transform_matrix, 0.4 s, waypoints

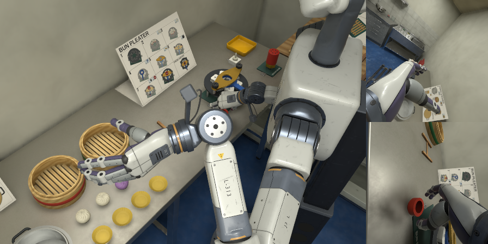R 335 -318 57, 21 -45 -87, 91 41 0, 70, tips 15 4 124, 24 89 125, 6 89 125, -10 40 66, -21 39 60. L 438 474 667, 98 -4 -22, -3 -100 4, 96, tips 15 12 123, 21 -106 124, 4 -106 125, -13 -107 122, -28 -104 102. Base. Camera 158 839 1220, 20 -64 -74, -94 -35 4
right matrix: -0.357 0.910 0.208 0.335 0.789 0.414 -0.455 -0.318 -0.500 0.002 -0.866 0.057; gripper: 0.070; thumb: 0.015 0.004 0.124; index: 0.024 0.089 0.125; middle: 0.006 0.089 0.125; ring: -0.010 0.040 0.066; little: -0.021 0.039 0.060
left matrix: 0.220 -0.028 0.975 0.438 0.034 -0.999 -0.036 0.474 0.975 0.041 -0.219 0.667; gripper: 0.096; thumb: 0.015 0.012 0.123; index: 0.021 -0.106 0.124; middle: 0.004 -0.106 0.125; ring: -0.013 -0.107 0.122; little: -0.028 -0.104 0.102
base: 0.000 0.000 0.000

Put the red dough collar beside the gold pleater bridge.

right matrix: -0.357 0.911 0.208 0.336 0.789 0.413 -0.455 -0.320 -0.500 0.002 -0.866 0.029; ring: -0.010 0.041 0.065
